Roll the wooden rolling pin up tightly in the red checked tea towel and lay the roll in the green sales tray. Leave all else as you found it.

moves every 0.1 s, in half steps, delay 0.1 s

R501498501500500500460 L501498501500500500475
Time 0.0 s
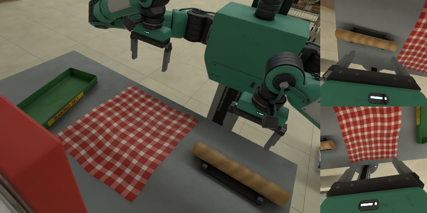C542 R500591402500600499414500551110e450577467 L572608342500600500414500551110e652592313

R500504508500510500460e499492514 L503502500500510500500e507490499
R494512520500528500460e497478541 L506510497500526500500e520470495
R490518531500542500460e499472561 L507516496500540500500e531460495
R487522536499548501471e502476567 L507518496500548500500e531460495
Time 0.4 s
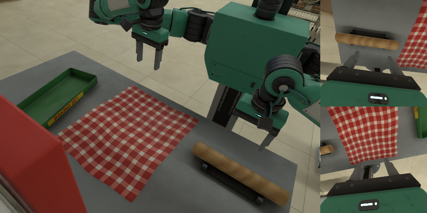C542 R499594404500600500422500563054e450574471 L572610341500600500422500562085e654589313

R486526538500552500500e503486565 L506518495501552501500e527462497
R484526539500554500500 L507520493501552501500e528460501
R486526538500554500500 L507522493499552501500e521464502
R486528538500554500500 L507520493499554501500e515482502
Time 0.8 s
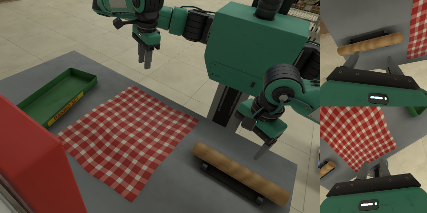C542 R496599412500600499452500588035e450571486 L573614340500600500451500587085e660580313

R486526538500554500500 L507520493500554500500
R485524536500552500500 L509520492500552500500
R486526538501552501500 L509522492500552500500
R486526538501554501500 L507522493500552500500
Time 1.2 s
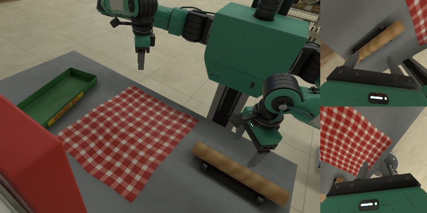C542 R492606420500600500491500600035e452575498 L574619338500600500490500600085e663579313

R486526538500554500500 L506520495500552500500
R486526538500554500500 L506522495500552500500
R486526538500552500500 L507520493500550500500
R487524536500548500500 L507518493500548500500e511508500
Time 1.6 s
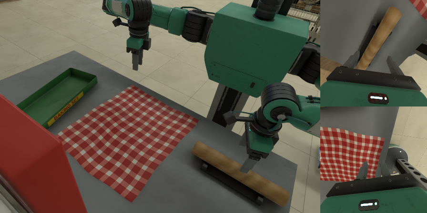C542 R489612429500600500532500595035e455579509 L575624337500600500529500596085e665583313

R490520531500542500500 L506516495500542500500
R494514522500530500500 L506512497499530501500
R497508511500518500500 L504508499499518501500
hold
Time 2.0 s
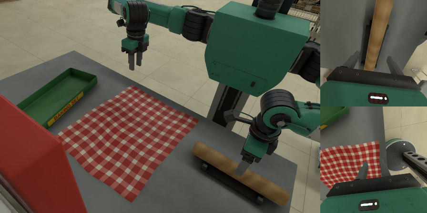C542 R487616434501600500557500582035e459580520 L576628336500600500554500584085e666585313

R501498501
L503498500500500500500
hold
hold
hold
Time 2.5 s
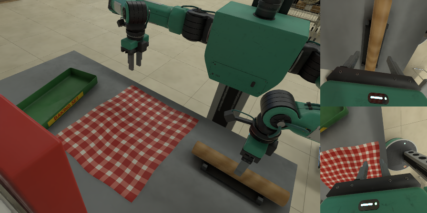C542 R486616435500600500558500582035e459580520 L576628335500600500556500583085e667585313

hold
R504496502 L504498502
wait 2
R503498500 L501502501
L501520501
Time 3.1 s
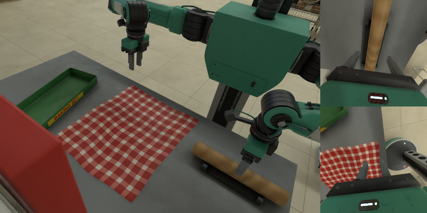C542 R487616435500600500558500582035e459580520 L576628335500600500556500583085e667585313

L503542500
L503556500
L501560501
L501550501500500500500
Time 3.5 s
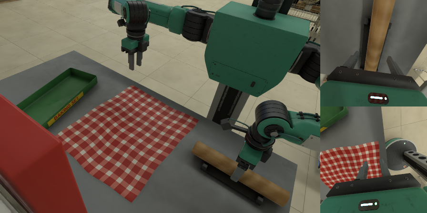C542 R487616435500600500558500582035e459580520 L576637335500600500556500583085e667589314

L501534501
L501516501
L501504501
hold
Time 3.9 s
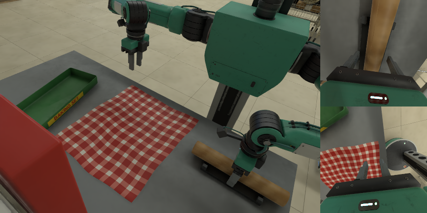C542 R487616435500600500558500582035e459580520 L576644336500600500556500583085e667594314

hold
L503498500500500500460
L503498500500500500460
L503498500500500500460
L501498501500500500460
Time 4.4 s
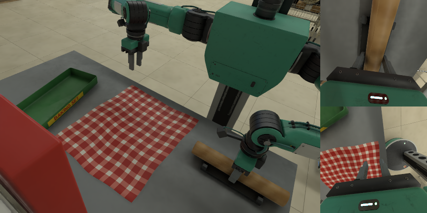C542 R487616435500600500558500582035e459580520 L576644335500600500556500583046e667594314

L501498501500500500490
L501498501500500500490
L501498501500500500490
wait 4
L503476500
L500454503e496472496
L483440514
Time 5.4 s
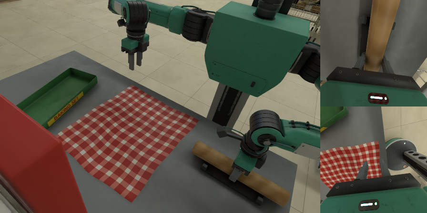C542 R487616434500600500558500582035e459580520 L576642335500600500556499583046e667593314

L464440528
L438460544
L417486558
L406496566501502501500
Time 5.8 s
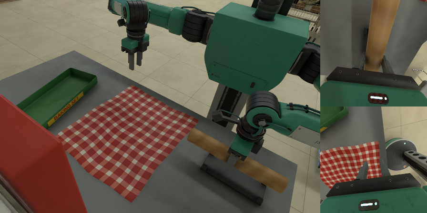C542 R487616435500600500558500582035e459581520 L568632341501600500556500583046e657587313

L406496566500502503500
L408496566e387492523
L407496567
L407496567499502501500
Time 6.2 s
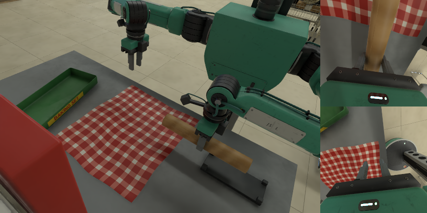C542 R487616434500600500558500582035e459581520 L547632356500600500556499583046e632587316

L408498566
L407496564
L407496564
L406496566500502503500e404492562
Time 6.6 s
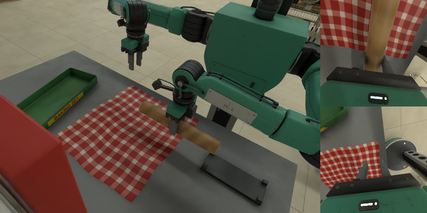C542 R486616435500600500558500582035e459581520 L526632370501600500557500582046e608586325

L407496564e411492566
L411496563e414494572
L417504558e422496572
Re499504496 L440528542
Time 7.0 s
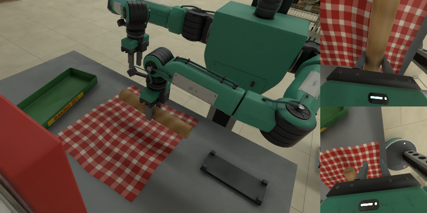C542 R487616435500600500558500582035e459580520 L506632385501600500558500582046e588585340

L467548523
L490550507
L500546500
L503534497
